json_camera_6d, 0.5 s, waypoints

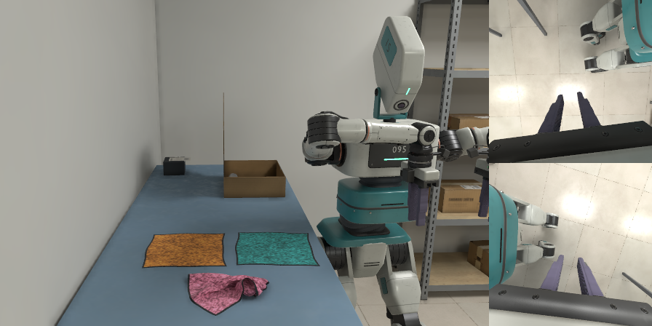R 515 168 1294, 4 97 25, 17 24 -96, 33. L 748 161 1326, -6 97 23, -17 -23 96, 33. Base. Camera 611, 0 -97 -24
{"right": {"position": [0.515, 0.168, 1.294], "rotation": [0.985, -0.084, 0.151, 0.167, 0.237, -0.957], "gripper": 0.033}, "left": {"position": [0.748, 0.161, 1.326], "rotation": [-0.984, -0.016, -0.179, -0.170, -0.232, 0.958], "gripper": 0.033}, "base": [0.000, 0.000, 0.000]}

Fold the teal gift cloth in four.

{"right": {"position": [0.515, 0.167, 1.295], "rotation": [0.985, -0.084, 0.151, 0.167, 0.237, -0.957], "gripper": 0.033}, "left": {"position": [0.747, 0.161, 1.327], "rotation": [-0.984, -0.016, -0.179, -0.170, -0.233, 0.958], "gripper": 0.033}, "base": [0.095, 0.000, 0.001]}
